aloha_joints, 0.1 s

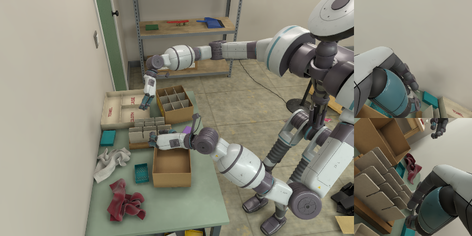R joints 22 68 1 93 102 -55 -81, 672 -572 184, 48 -7 -87, 40 91 14, 14, tips 21 41 153, 30 75 155, 6 75 155. L joints 60 12 -46 100 34 -50 80, 740 -238 280, 0 -89 -46, -100 0 0, 17, tips 21 -40 153, 30 -77 155, 6 -77 154. Torso joints 508. Base. Camera 1051 492 1084, -36 -65 -67, -87 50 -1
[1.052, 0.210, -0.799, 1.752, 0.594, -0.874, 1.390, 0.14, 0.021, -0.040, 0.153, 0.030, -0.077, 0.155, 0.006, -0.077, 0.154, 0.392, 1.184, 0.024, 1.627, 1.785, -0.953, -1.416, 0.11, 0.021, 0.041, 0.153, 0.030, 0.075, 0.155, 0.006, 0.075, 0.155, 0.508, 0.000, 0.000, 0.000]

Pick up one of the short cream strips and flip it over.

[1.052, 0.210, -0.799, 1.752, 0.593, -0.874, 1.390, 0.14, 0.021, -0.039, 0.153, 0.030, -0.077, 0.155, 0.006, -0.077, 0.154, 0.382, 1.184, 0.026, 1.639, 1.779, -0.944, -1.405, 0.11, 0.022, 0.040, 0.153, 0.030, 0.075, 0.155, 0.005, 0.075, 0.154, 0.508, 0.000, 0.000, 0.000]
